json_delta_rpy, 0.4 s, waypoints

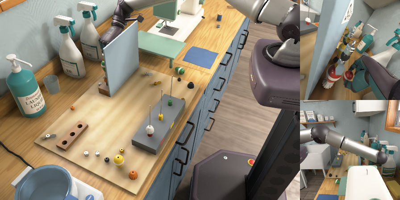R 693 -95 944, -5 26 -96, 42 88 22, 16, tips 15 25 125, 15 67 125, 6 44 69, -10 40 61, -21 40 55. Base. Camera 338 780 1608, 15 -70 -70, -98 -22 0

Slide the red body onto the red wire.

{"arm": {"position": {"x": -6.5, "y": 16.0, "z": 109.2}, "rotation": {"roll": 3.2, "pitch": -1.1, "yaw": -8.7}, "grip": 0.01, "thumb": {"thumb_x": 1.2, "thumb_y": 8.9, "thumb_z": -2.0}, "index": {"index_x": 0.9, "index_y": -7.3, "index_z": -1.7}, "middle": {"middle_x": 0.0, "middle_y": 0.0, "middle_z": -2.1}, "ring": {"ring_x": 0.1, "ring_y": 1.1, "ring_z": -1.6}, "little": {"little_x": 0.3, "little_y": 0.4, "little_z": -0.7}}, "base": {"forward": -0.4, "left": 0.4, "turn_left": 0.0}}
